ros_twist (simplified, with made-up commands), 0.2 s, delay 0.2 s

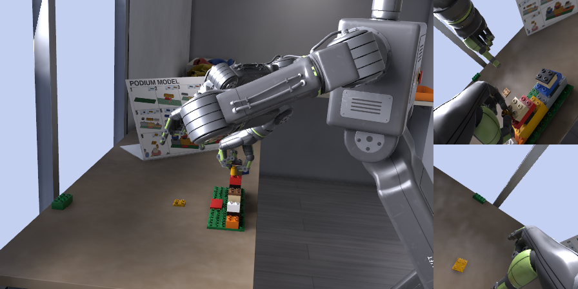R 518 39 901, -1 1 -100, 98 21 -1, 72, tips 15 -12 123, 15 106 124, 6 43 74, -10 41 66, -21 39 59. L 348 60 857, 3 -2 -100, -100 -3 -2, 4, tips 18 -32 107, 19 -58 108, 7 -45 63, -10 -43 56, -22 -42 51. Base. Camera -128 1256 1293, 39 -88 -27, -91 -42 6

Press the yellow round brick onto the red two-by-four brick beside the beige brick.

right_twist: {linear: {x: 0.000, y: 0.000, z: 0.000}, angular: {x: 0.00, y: 0.00, z: 0.00}}
right_gripper: {position: 0.072}
right_thumb: {thumb_x: 0.000, thumb_y: 0.000, thumb_z: 0.000}
right_index: {index_x: 0.000, index_y: 0.000, index_z: 0.000}
right_middle: {middle_x: 0.000, middle_y: 0.000, middle_z: 0.000}
right_ring: {ring_x: 0.000, ring_y: 0.000, ring_z: 0.000}
right_little: {little_x: 0.000, little_y: 0.000, little_z: 0.000}
left_twist: {linear: {x: 0.001, y: -0.001, z: -0.007}, angular: {x: 0.00, y: 0.00, z: 0.00}}
left_gripper: {position: 0.000}
left_thumb: {thumb_x: 0.002, thumb_y: -0.009, thumb_z: -0.005}
left_index: {index_x: 0.003, index_y: 0.006, index_z: -0.003}
left_middle: {middle_x: 0.000, middle_y: 0.000, middle_z: 0.000}
left_ring: {ring_x: 0.000, ring_y: 0.000, ring_z: 0.000}
left_little: {little_x: 0.000, little_y: 0.000, little_z: 0.000}
cmd_vel: {linear: {x: 0.000, y: 0.000}, angular: {z: 0.00}}
